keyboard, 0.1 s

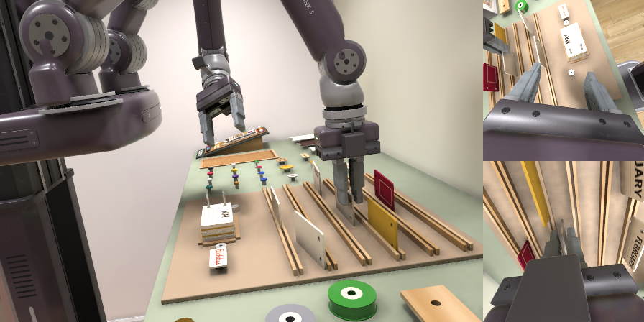R 158 231 611, 0 100 0, -100 0 -6, 14. L -53 123 789, 5 70 -71, -87 38 32, 70. Base. Camera 292, -3 23 97, 99 12 0

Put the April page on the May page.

R> f1
